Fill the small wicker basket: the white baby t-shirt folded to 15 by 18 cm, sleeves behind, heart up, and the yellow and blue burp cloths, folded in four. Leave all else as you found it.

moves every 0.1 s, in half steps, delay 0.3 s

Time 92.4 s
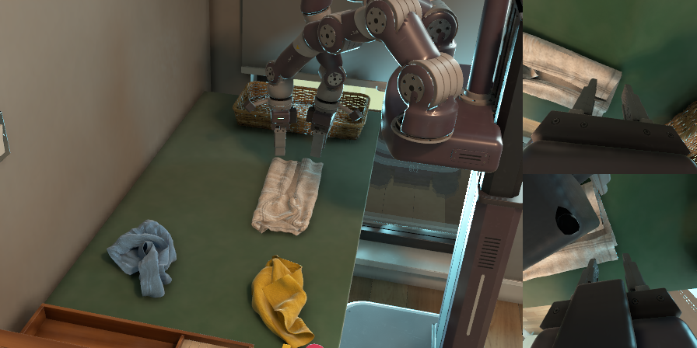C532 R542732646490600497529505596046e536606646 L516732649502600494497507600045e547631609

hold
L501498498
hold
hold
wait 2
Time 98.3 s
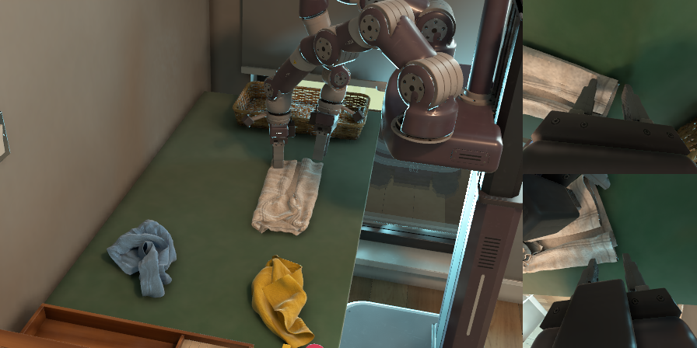C532 R544737647486597479527524593046e534613662 L515743650503600498498502600045e545639610

hold
hold
L501500496500500500494
L501500496500500500487
L501500496
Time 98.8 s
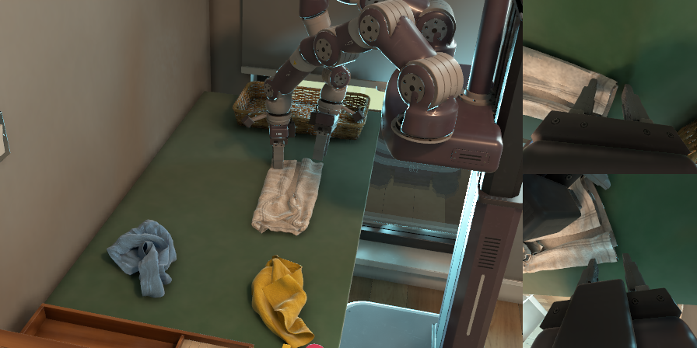C532 R544737647486597479527524593046e534613662 L515743650503600498497502600045e545640610

L502500497500500500490
L502500494500500500490
L502500494500500500495
hold
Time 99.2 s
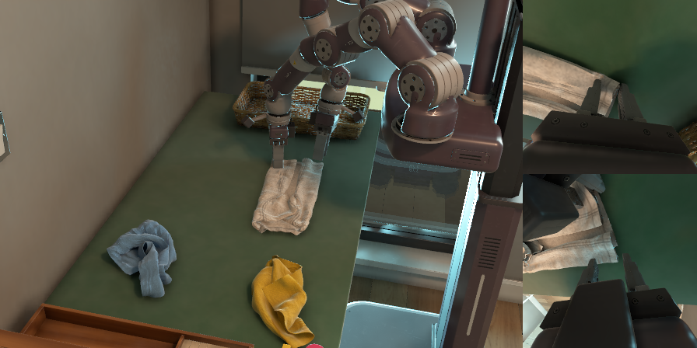C532 R544737647486597479527524593046e534613662 L515743649503600497497503600023e545640610

L502500497502500501492
L502500494
L502500494500500500496
L502500494
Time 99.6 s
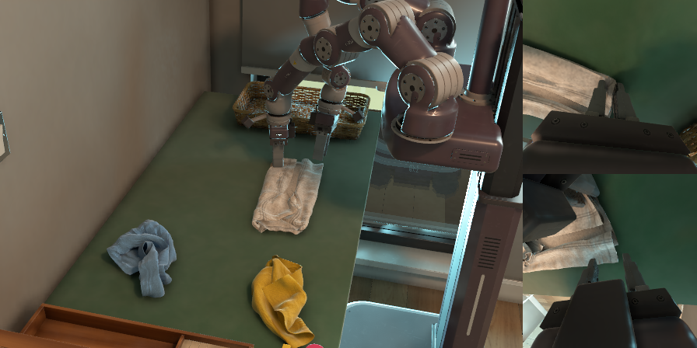C532 R544737647486597479527524593046e534613662 L515743649503600497497503600011e545639610

L501500496
L502500494
L502500494
hold
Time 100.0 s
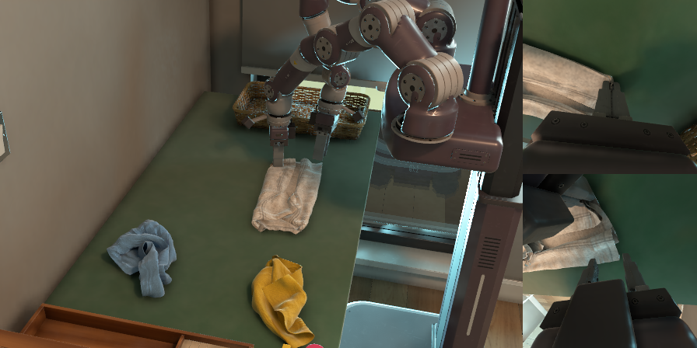C532 R544737647486597479527524593046e534613662 L515743648503600497497503600005e545639610

hold
hold
L501498496504500498500
R501500498 L501498496510500497500
R501500498502500501500 L501498496512500494500
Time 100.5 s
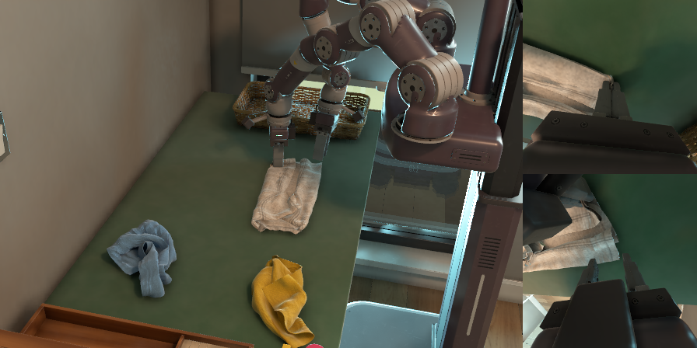C532 R544737647486597479527524593046e534613662 L515743647503600497497503600005e545638609

R501500498504500501500 L501496496516500492500
L501496496516500492495
R500500497503500500500 L501496496517500493500
R500500497504500501500 L501496498517502493500
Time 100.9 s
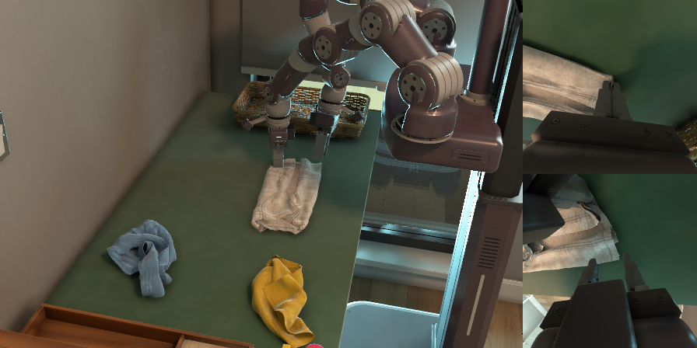C532 R544737647486597479527524593046e534614662 L515743647505600503497497600005e544637607

R501500498 L501496498516502492500
R501500498 L501496498516500492500
R501502498504502501500 L500496500517500493500
R501504498507502500500 L502498501514500495500
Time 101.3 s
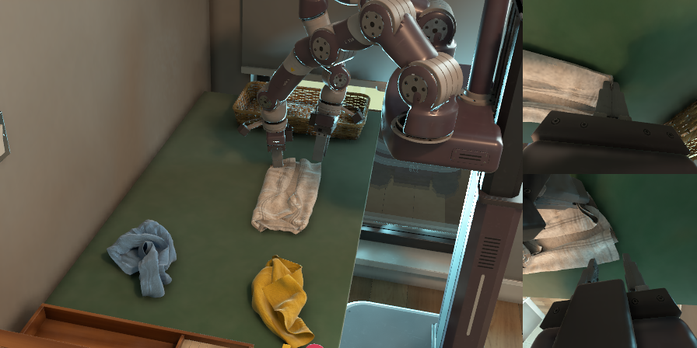C532 R544737647486597482527522594046e534614659 L515742647511598515498485599003e542636603

R500504497511500498500 L503498500508500496500
R497508498516500499500 L503498500504500498500
R497510498518500499500
R500514497516500499500
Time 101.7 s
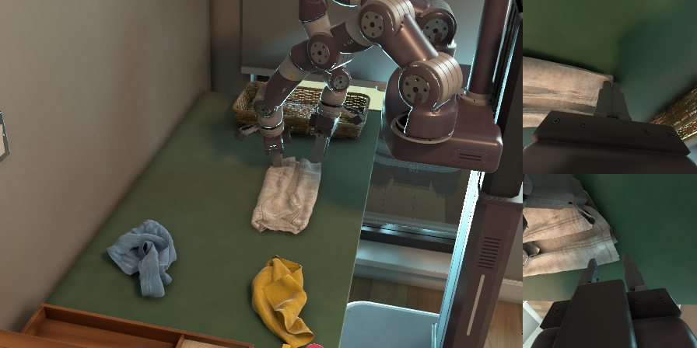C532 R544738646486598485528519594046e533614657 L515742647516595526497474597003e541637599

R501516498513500499500
R501516498508500499500
R501512498
hold
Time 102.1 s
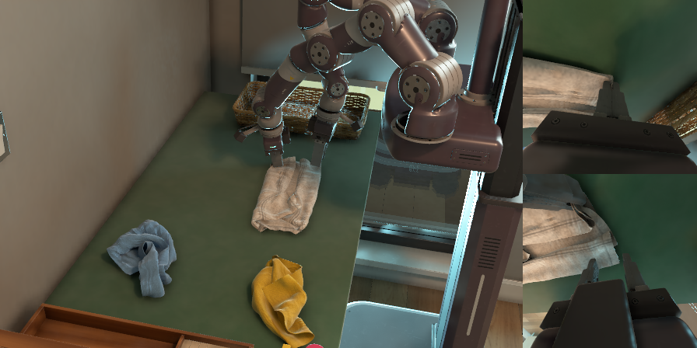C532 R543740646487599496528508596046e533616648 L515742647517595527497473596003e541637599

R502500501
hold
hold
R501502498
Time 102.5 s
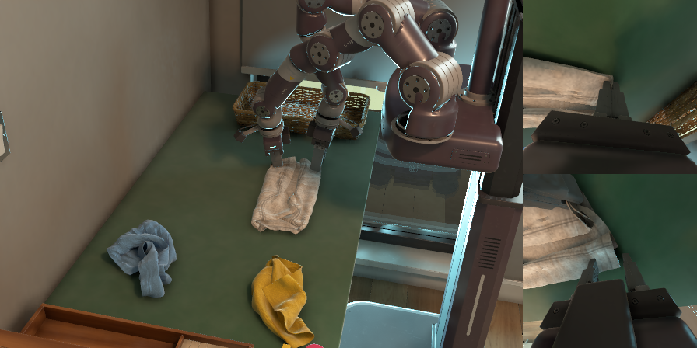C532 R543743646488599500528504596046e532619645 L515742647517595527497473596003e541637599

R501504498
hold
hold
hold
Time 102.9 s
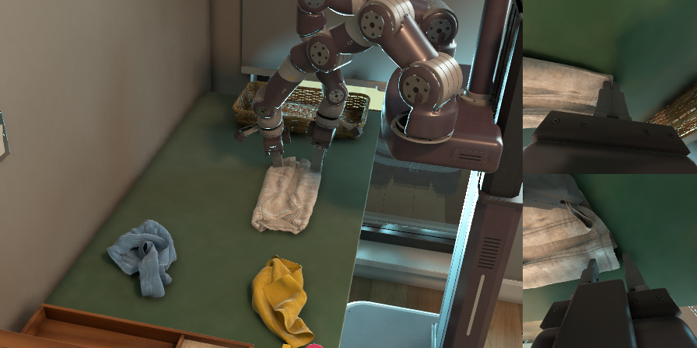C532 R543743646488599500528504596046e532619645 L515742647517595527497473596003e541637599

R501500498
R501504498
hold
hold
hold
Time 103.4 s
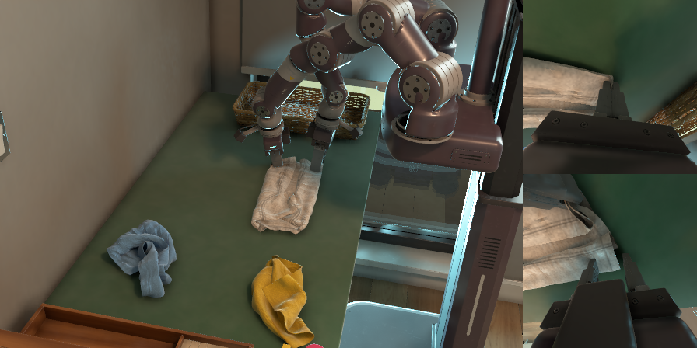C532 R543744646488599500528504596046e532620645 L515742647517595527497473596003e541637599

R503502500
R503504500
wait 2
R501504498500500500494
R502504497499500502487
R501504496
R501504496500500500490
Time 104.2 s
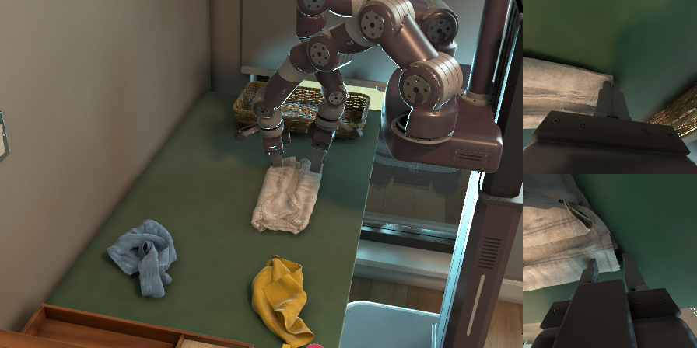C532 R543744646488599500528504596046e532620645 L515742647517595527497473596003e541637599

R499504494500500500490
R501504496500500500495
R501504496
R501504496500500500493
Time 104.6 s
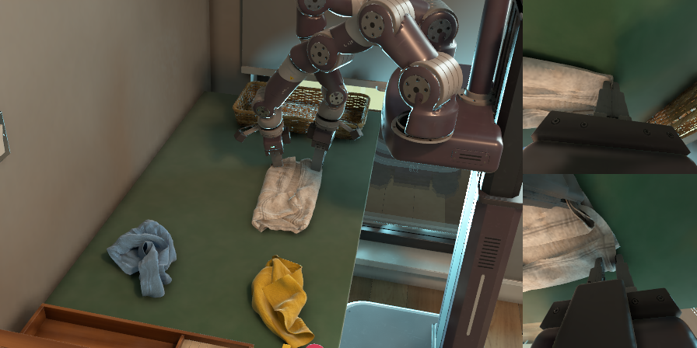C532 R543744645487599500528504596023e532620644 L515742647517595527497473596003e541637599

R502504494
R501504496500500500496
R501504496
R501506496500500500495
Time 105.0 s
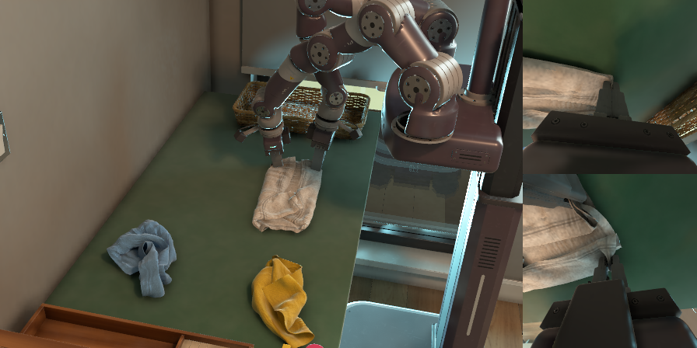C532 R542744645487599499528505596011e532620644 L515742647517595527497473596003e541637599

hold
R501506496
hold
hold
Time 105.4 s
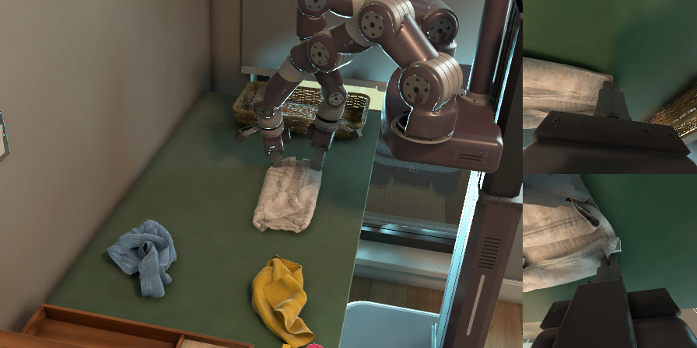C532 R542744644487599499528505596003e532620643 L515742647517595527497473596003e541637599

hold
R500494493 L501488496
R499480487499498502500 L500478490497498500500
R499466482498498503500 L499466484494498501500
R501456478496498502500 L500462480494498501500
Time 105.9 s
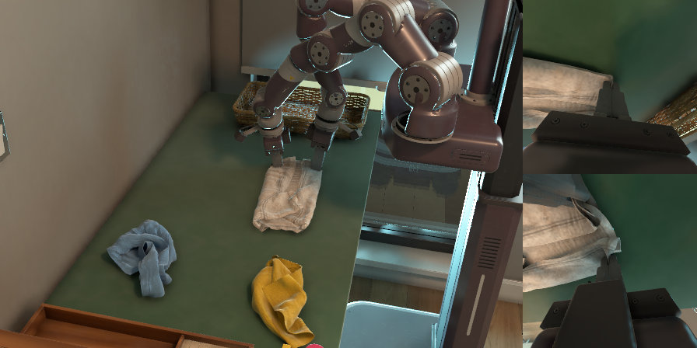C532 R542744644487599499528505596003e532620642 L515742647517595527497473596003e541637599

R498454476496498502500 L498460476494496501500
R496454475496498502500 L496460475493496500500
R497458470496498502500 L497462473493498500500
R495460469496498502500 L497464470493496500500
